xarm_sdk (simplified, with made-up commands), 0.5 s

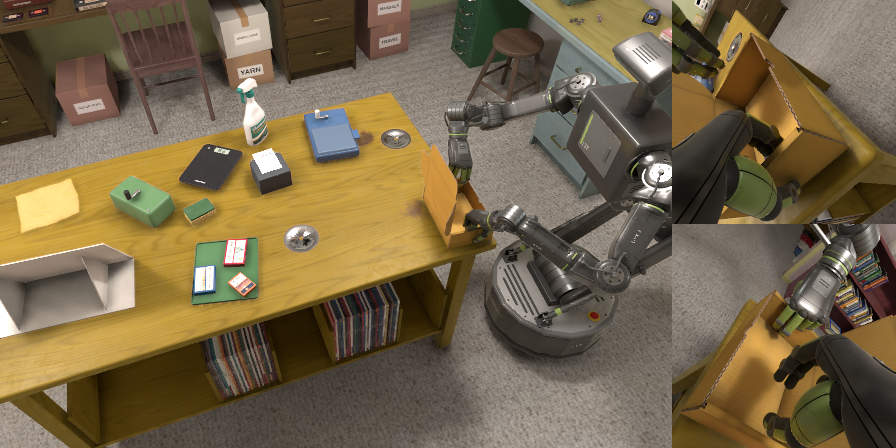R 492 -109 876, 18 1 -98, -2 100 0, 34, tips 15 23 124, 23 71 125, 7 71 125, -10 41 66, -22 39 59. L 490 79 793, 27 0 -96, -3 100 0, 13, tips 15 -32 123, 24 -60 124, 6 -60 123, -10 -43 55, -22 -42 51. Base. Camera 1103 1046 2125, -11 -64 -76, -98 20 -3
right.set_servo_cartesian([492.4, -109.0, 875.9, 179.8, 10.6, -178.6])
right.set_gripper_position(298)
right.move_thumb(15.1, 22.6, 124.1)
right.move_index(23.5, 71.4, 125.1)
right.move_middle(6.6, 71.2, 124.9)
right.move_ring(-9.8, 40.6, 65.7)
right.move_little(-21.7, 39.5, 59.5)
left.set_servo_cartesian([490.0, 79.1, 792.8, -179.8, 15.4, -178.1])
left.set_gripper_position(116)
left.move_thumb(15.0, -31.9, 123.4)
left.move_index(23.5, -60.1, 123.9)
left.move_middle(5.9, -59.8, 122.7)
left.move_ring(-10.1, -43.3, 55.0)
left.move_little(-22.3, -42.2, 51.1)
base.move(0.0, 0.0, 0.0)

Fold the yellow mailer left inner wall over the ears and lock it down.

right.set_servo_cartesian([495.6, -148.7, 814.6, 179.9, 14.2, -177.3])
right.set_gripper_position(300)
right.move_thumb(15.2, 22.4, 124.1)
right.move_index(24.1, 71.4, 124.8)
right.move_middle(6.5, 71.3, 124.9)
right.move_ring(-9.8, 40.6, 65.8)
right.move_little(-21.3, 39.5, 58.7)
left.set_servo_cartesian([488.2, 81.0, 779.8, -180.1, 14.0, -178.2])
left.set_gripper_position(95)
left.move_thumb(15.0, -34.8, 122.5)
left.move_middle(5.8, -59.9, 122.7)
left.move_ring(-10.1, -43.3, 60.0)
left.move_little(-21.7, -41.6, 51.6)
